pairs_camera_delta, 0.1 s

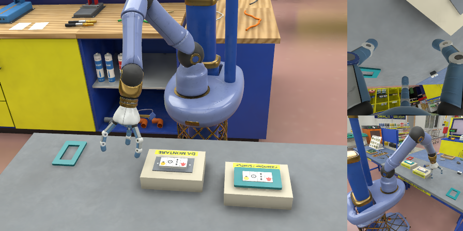R -172 109 1266, -15 96 25, -13 24 -96, 115, tips 0 -66 147, 56 33 147, -57 33 147. Base. Camera 847, -6 -85 -53

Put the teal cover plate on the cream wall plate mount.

position x=-46 y=-12 z=+23 rotation rx=-1.6 ry=-0.6 rz=+1.1 grip=+1 thumb thumb_x=+0 thumb_y=-1 thumb_z=+0 index index_x=+1 index_y=+1 index_z=+0 middle middle_x=-1 middle_y=+0 middle_z=+0
